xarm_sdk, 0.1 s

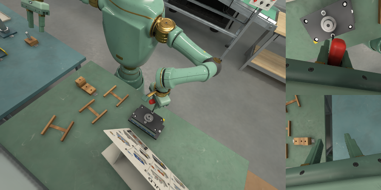R 465 -272 311, 46 8 -88, 18 -98 0, 51. L 400 413 188, -1 0 -100, -57 -82 1, 20. Base. Camera 772 482 798, -52 -20 -83, -54 83 14
right.set_servo_cartesian([464.7, -272.3, 310.9, 180.0, -27.9, 10.4])
right.set_gripper_position(392)
left.set_servo_cartesian([399.9, 413.3, 188.3, 179.7, 0.1, -34.6])
left.set_gripper_position(151)
base.move(0.0, 0.0, 0.0)

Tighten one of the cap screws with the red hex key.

right.set_servo_cartesian([464.8, -272.3, 310.8, 180.0, -27.9, 10.4])
left.set_servo_cartesian([400.4, 416.1, 187.9, 180.1, -0.2, -6.0])
left.set_gripper_position(4)
base.move(0.1, 0.0, 0.0)
